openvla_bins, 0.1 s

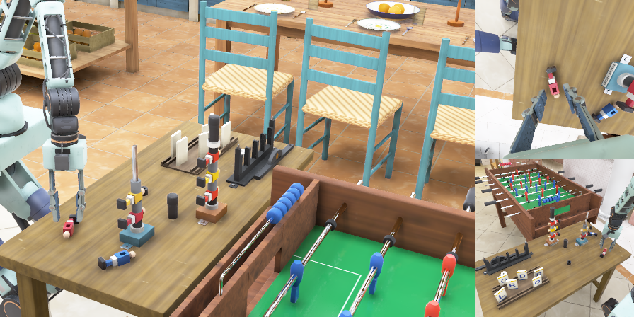R -420 133 1677, -4 95 32, 100 2 7, 43. Base. Camera 931, 4 -90 -44

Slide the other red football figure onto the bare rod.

128 129 128 128 128 128 80 128 128 128
